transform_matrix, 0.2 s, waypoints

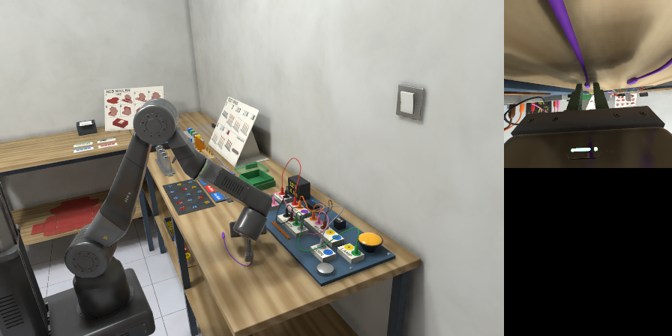R 531 -55 817, 33 75 -58, -91 41 0, 20. Base. Camera 52 -1012 1483, 44 81 -38, 87 -49 -6
matrix: -0.236 -0.914 0.329 0.531 -0.528 0.405 0.746 -0.055 -0.816 0.002 -0.578 0.817; gripper: 0.020
base: 0.000 0.000 0.000

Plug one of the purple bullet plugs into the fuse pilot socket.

matrix: -0.236 -0.914 0.329 0.533 -0.526 0.405 0.748 -0.053 -0.817 0.004 -0.576 0.813
